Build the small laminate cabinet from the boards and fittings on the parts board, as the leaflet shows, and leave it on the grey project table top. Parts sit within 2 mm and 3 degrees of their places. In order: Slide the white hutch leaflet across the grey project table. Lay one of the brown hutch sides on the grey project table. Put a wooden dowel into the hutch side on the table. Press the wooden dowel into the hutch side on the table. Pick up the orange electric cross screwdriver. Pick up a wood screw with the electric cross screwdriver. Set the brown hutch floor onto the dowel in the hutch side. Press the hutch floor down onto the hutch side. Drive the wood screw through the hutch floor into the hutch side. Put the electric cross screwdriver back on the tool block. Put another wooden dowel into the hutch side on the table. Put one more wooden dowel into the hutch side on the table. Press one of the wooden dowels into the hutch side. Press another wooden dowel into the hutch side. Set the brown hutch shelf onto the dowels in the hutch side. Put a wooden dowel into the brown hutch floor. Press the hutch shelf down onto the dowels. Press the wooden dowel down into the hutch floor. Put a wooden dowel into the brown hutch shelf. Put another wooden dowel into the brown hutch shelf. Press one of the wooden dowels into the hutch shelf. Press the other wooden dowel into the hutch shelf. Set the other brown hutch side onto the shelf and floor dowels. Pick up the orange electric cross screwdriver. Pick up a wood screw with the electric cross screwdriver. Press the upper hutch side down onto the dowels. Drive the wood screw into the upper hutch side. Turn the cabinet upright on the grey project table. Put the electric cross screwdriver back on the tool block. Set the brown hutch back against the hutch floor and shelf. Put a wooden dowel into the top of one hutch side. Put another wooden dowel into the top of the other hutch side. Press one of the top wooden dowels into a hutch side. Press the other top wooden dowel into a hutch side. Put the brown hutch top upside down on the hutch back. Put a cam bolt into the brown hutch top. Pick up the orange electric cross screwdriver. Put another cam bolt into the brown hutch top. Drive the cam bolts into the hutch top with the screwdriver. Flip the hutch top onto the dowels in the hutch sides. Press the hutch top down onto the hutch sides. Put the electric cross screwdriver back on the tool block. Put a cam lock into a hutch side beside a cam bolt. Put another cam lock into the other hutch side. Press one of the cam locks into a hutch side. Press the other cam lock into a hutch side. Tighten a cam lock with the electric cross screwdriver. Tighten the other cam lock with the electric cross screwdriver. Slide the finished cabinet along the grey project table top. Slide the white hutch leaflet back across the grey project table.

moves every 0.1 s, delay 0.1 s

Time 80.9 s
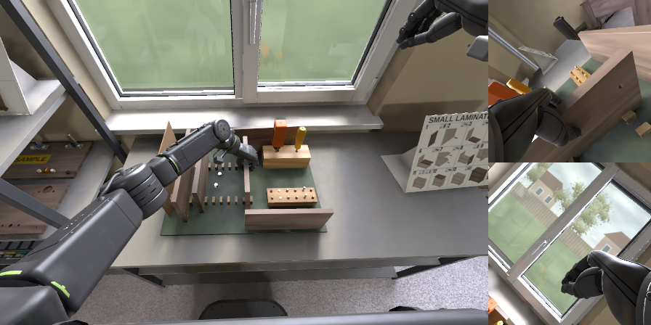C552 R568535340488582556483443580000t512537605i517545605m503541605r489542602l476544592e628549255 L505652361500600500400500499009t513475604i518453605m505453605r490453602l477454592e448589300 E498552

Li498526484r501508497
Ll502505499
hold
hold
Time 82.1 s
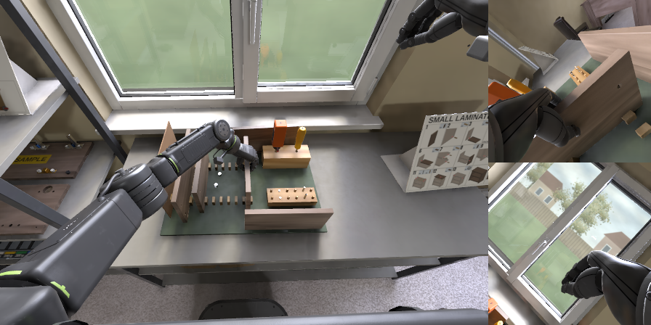C552 R568535340488582556483443580000t512537605i517545605m503541605r489542602l476544592e628549256 L505652361500600500400500499009t513473604i518451605m503451606r490446603l475447592e448589300 E498552

hold
L499491499
L499482499
L499470499
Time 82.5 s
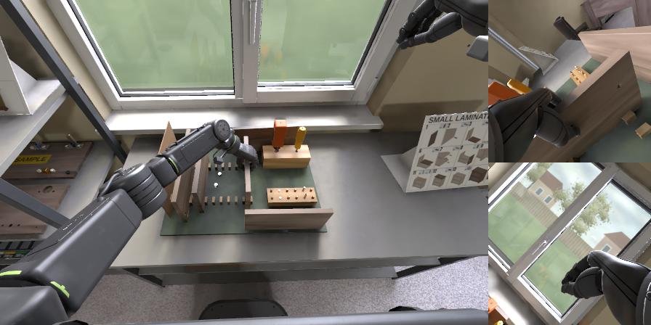C552 R568535340488582556483443580000t512537605i517545605m503541605r489542602l476544592e628549255 L504651361500600500400500498009t513473604i518451605m503451606r490447603l475447592e447589300 E498552

L499462498e482487506
L499452498
L499447498
L499448498
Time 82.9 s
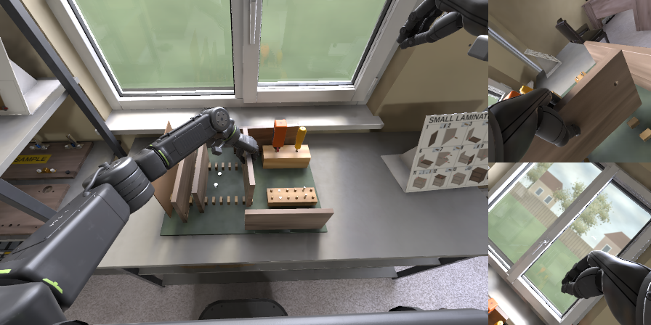C552 R568535340488582556483443580000t512537605i517545605m503541605r489542602l476544592e628549255 L505639361500600501400500498009t514472604i518450606m503451606r490447603l475447592e442586302 E498552

L499454498
L499464499
L499474499
L499483499
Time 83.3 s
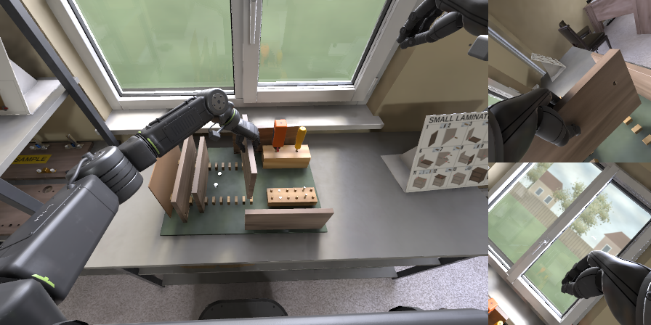C552 R568535340488582556483443580000t512537605i517545605m503541605r489542602l476544592e628549255 L505625361500600501400500498009t514472604i518450606m503451606r490447603l475447592e437580304 E498552

hold
hold
L499497498
hold
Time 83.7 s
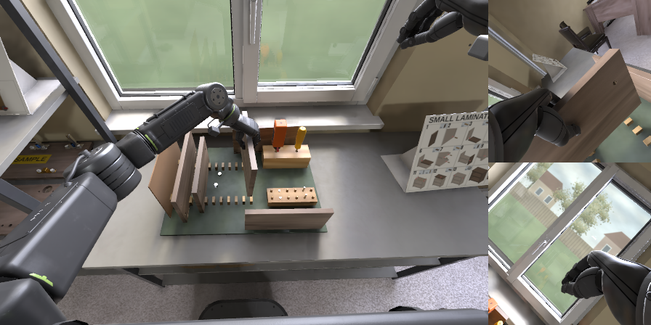C552 R568535340488582556483443580000t512537605i517545605m503541605r489542602l476544592e628549255 L505622361500600500400500498009t514472604i518450606m503451606r490447603l475447592e437579304 E498552

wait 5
Rt499502499i501500500m500500499
Rt498491502i501511503m500507502r501497498l501499500
Rt497474502i502524503m500522504r503489485l505493494
Rt496462499i502537499m501538502r503487468l509485479
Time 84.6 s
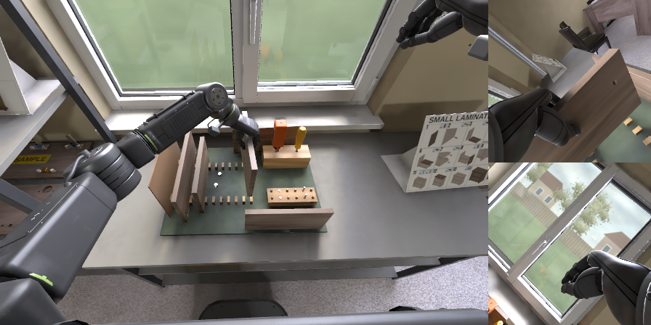C552 R568535340488582556483443580000t512536605i518548606m503542605r489541602l477544592e628549255 L505622361500600500400500498009t514472604i518450606m503451606r490447603l475447592e436579304 E498552

Rt501466497i501528498m502537499r502495462l506489465
Rt502475496i500518497r500503473l501498469
Ri500508498m501513497r499504488l499504481
Rl499503493
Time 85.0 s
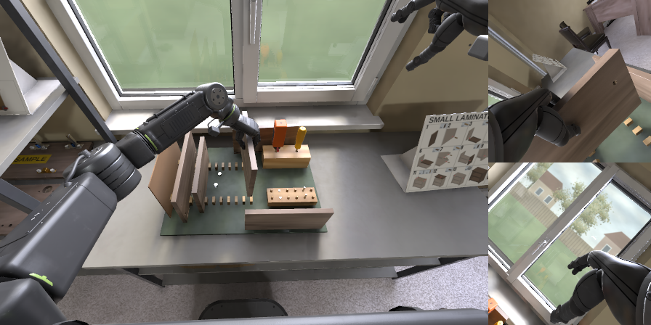C552 R568535340488582556483443580076t511496604i520585606m505584607r493531561l484530558e628549255 L505622361500600500400500498009t514472604i518450606m503451606r490447603l475447592e436579304 E498552

hold
Rt501499500r500501499l500500499
Ri500501500l500500499
R499500498t501506502i500498501m500498500r500501498
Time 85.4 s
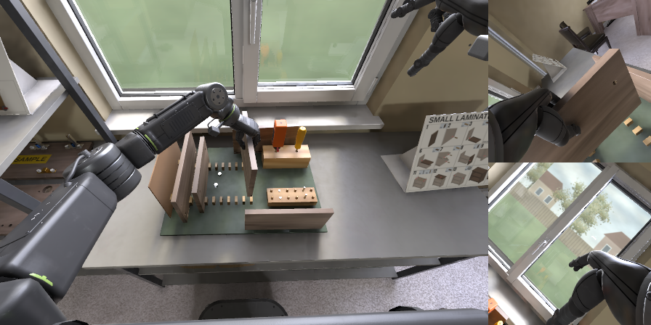C552 R568535340488582556483443580081t512489603i520589604m505590605r492533557l483533551e628549255 L505622361500600500400500498009t514472604i518450606m503451606r490447603l475447592e436579304 E498552

R496516499498502500500t500512502i500493501m500493500
R493538501495505500500t500511501i500488501m500488500
R489556503492507500500t500511500i500489500m500488500
R488563503490508500500t500509499i500490499m500488500
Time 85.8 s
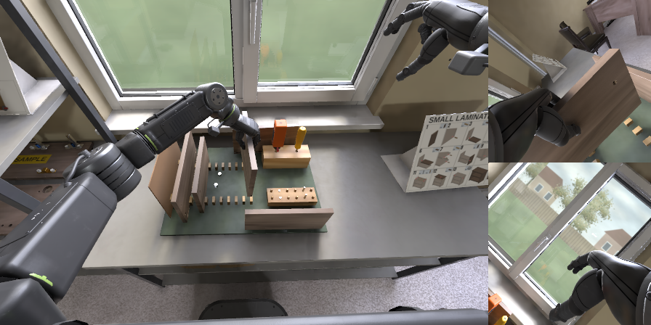C552 R567542341490584554486445583066t512501605i520578606m505580605r492534555l482533550e628550255 L505622361500600500400500498009t514472604i518450606m503451606r490447603l475447592e436579304 E498552

R488565503490508501500t500510500i500490500m500488500 L499498499
R488566503490508501500t500512500i500488500m500488500
R488566503490507501500t500512500i500488500m500488500
R488566503490508500500t500510500i500489500m500489500
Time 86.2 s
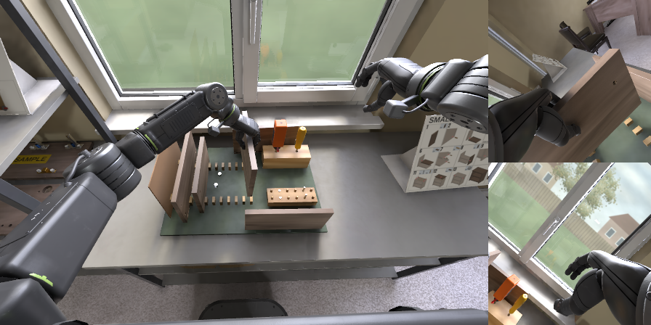C552 R563565342494589544494455589038t512514605i520564606m505565605r492534555l482533550e627554258 L505622361500600500400500498009t514472604i518450606m503451606r490447603l475447592e437579304 E498552

R488566503490508500500t500503500i500495500m500495500
R488566503491508500500t500503500i500496500m500496500e488527520
R488566503491508500500t500503499i500497499m500498499
R488566503491508500500t502518495i499490497m500491497r500500499l500500499
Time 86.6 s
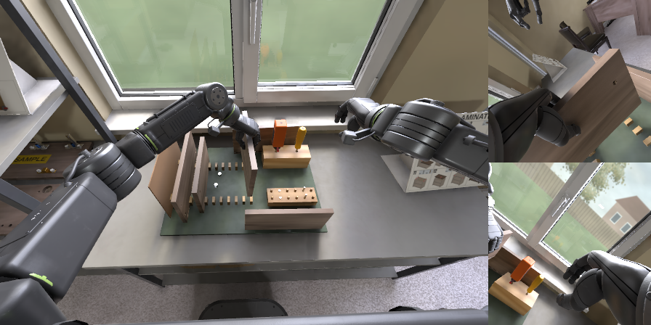C552 R560587344497594535503465594023t512520605i520556605m505557605r492534555l482533550e624563264 L505622361500600500400500498009t514472604i518450606m503451606r490447603l475447592e437579304 E498552

R488566503490508500500t500501500i500499500m500499500r499500500l500499500
R488566503490508500500t501511497i500495499m500495499r500500499l500500499
R488566503490508500500t499493502i501505502m500504502r500500501l500500501
R488566503491508500500i501504501
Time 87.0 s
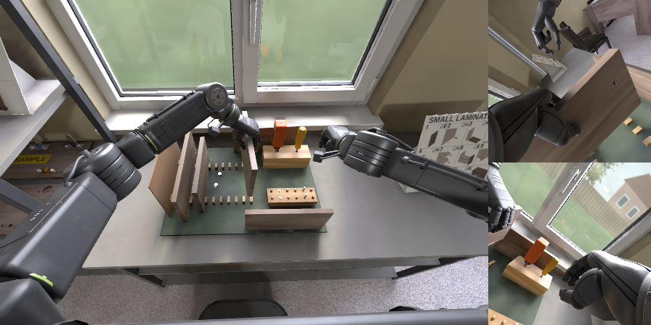C552 R556610345499597524512476596008t513531602i519551604m505551604r492533555l482533549e619574269 L505622361500600500400500498009t514472604i518450606m503451606r490447603l475447592e437579304 E498552

R488566503491508501500m500504501e477531513
R489565503491508501500
R489565504491508500500
R489565504491508500500
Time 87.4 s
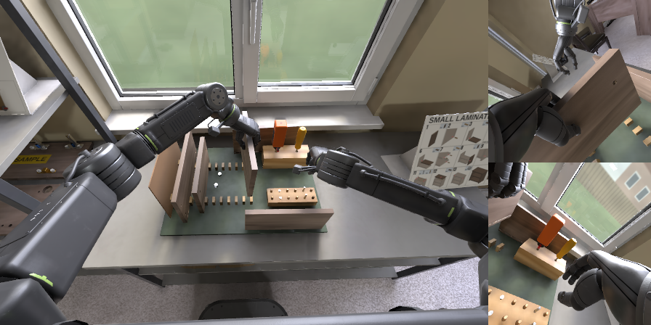C552 R553632346500599513521487597020t512523604i520555605m505556605r492533556l482533550e612584274 L505622361500600500400500498009t514472604i518450606m503451606r490447603l475447592e437579304 E498552

R489561503491507500500
R491553502492506500500
R493540502494505500500e479516508
R495529501496504500500e485510506
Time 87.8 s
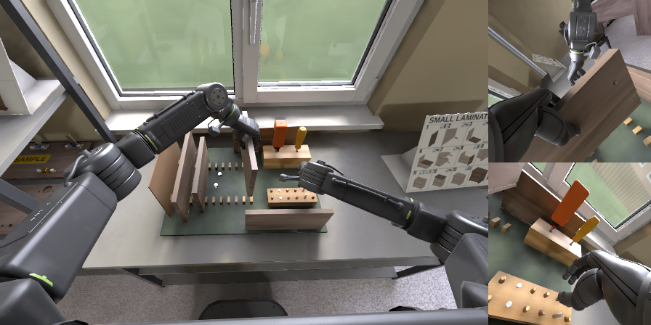C553 R550652347500600503529497596020t512523604i520555605m505556605r492533556l482533550e603594276 L505622361500600500400500498009t514472604i518450606m503451606r490447603l475447592e437579304 E498552

R497517500
R498509500
hold
hold
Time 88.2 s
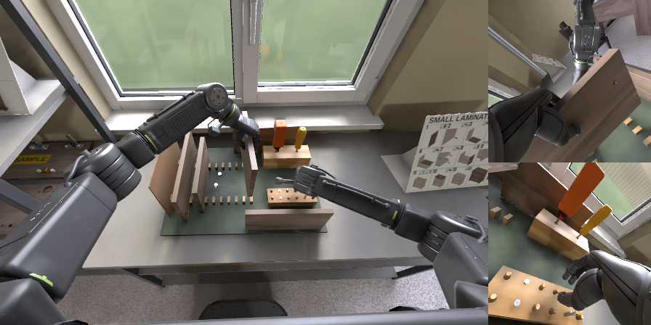C553 R549659348500600500531500595020t512523604i520555605m505556605r492533556l482533550e599597278 L505622361500600500400500498009t514472604i518450606m503451606r490447603l475447592e437579304 E498552

hold
R500507499
R501514499500500501500
R501518498
R501516498
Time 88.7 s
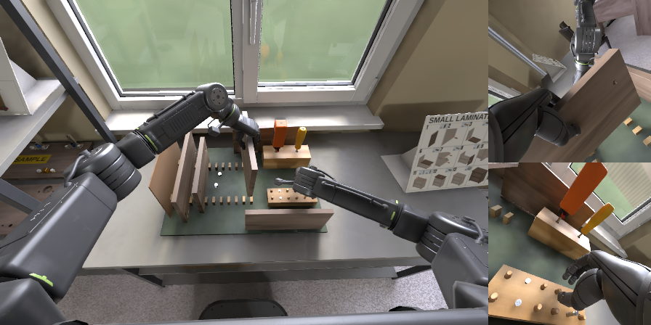C552 R549661348500600500531500595020t512523604i520555605m505556605r492533556l482533550e598598278 L505622361500600500400500498009t514472604i518450606m503451606r490447603l475447592e437579304 E498552

R500515498
R499513499
R499509499
hold
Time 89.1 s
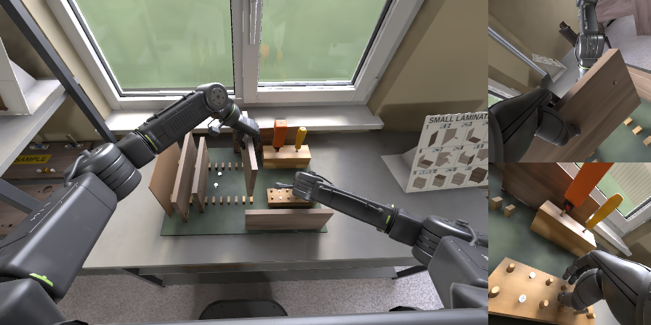C552 R549667348499600500531500595020t512523604i520555605m505556605r492533556l482533550e597600277 L505622361500600500400500498009t514472604i518450606m503451606r490447603l475447592e437579304 E498552

hold
hold
Rt501500500
hold
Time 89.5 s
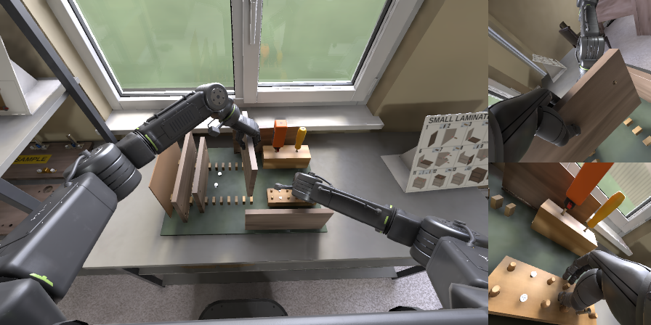C552 R549667348499600500531500595020t512523604i520555605m505556605r492533556l482533550e597600277 L505622361500600500400500498009t514472604i518450606m503451606r490447603l475447592e437579304 E498552

Rt501505500i500495500m500495500
hold
Ri500494500m500495500
Rt501506500i499499499m500495500
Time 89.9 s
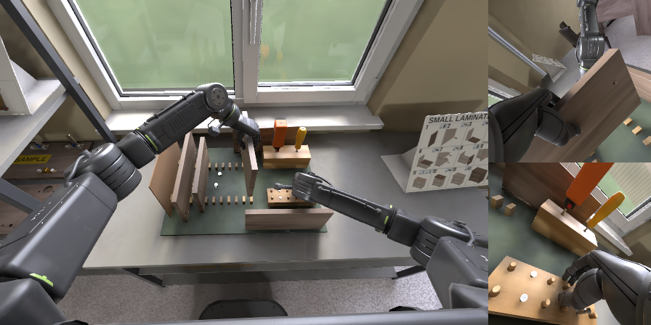C552 R549667348499600500531500595017t512524605i521554606m505552605r492533556l482533550e597600277 L505622361500600500400500498009t514472604i518450606m503451606r490447603l475447592e437579304 E498552

Rt501507500
hold
Rt501507498i500494499m500499499r500500499l500500499
Rt502511496i500492499m500497498r500500497l500500498
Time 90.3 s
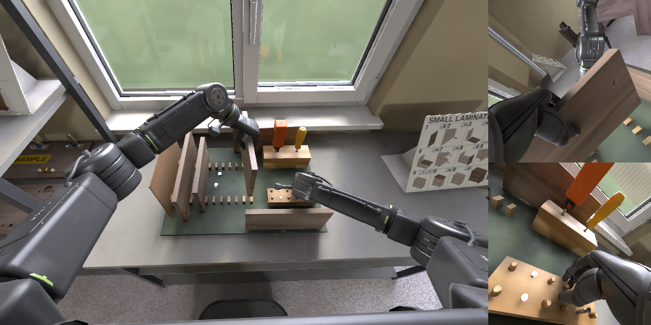C552 R549667348499600500531501595012t512525606i520552605m505548605r492533556l482533550e597600277 L505622361500600500400500498009t514472604i518450606m503451606r490447603l475447592e437579304 E498552

hold
Rt501507498r500500497l501500498
Rt500503499l501500498
Rm500497499r500500498
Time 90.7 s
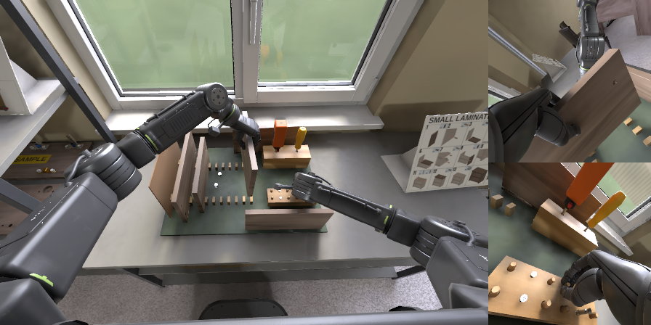C552 R549667348499600500531500595001t513532603i520545604m505547604r492533553l482533548e597600277 L505622361500600500400500498009t514472604i518450606m503451606r490447603l475447592e437579304 E498552

Rr500500498l500500498
Rr500500498
hold
Rr500501499l500501498
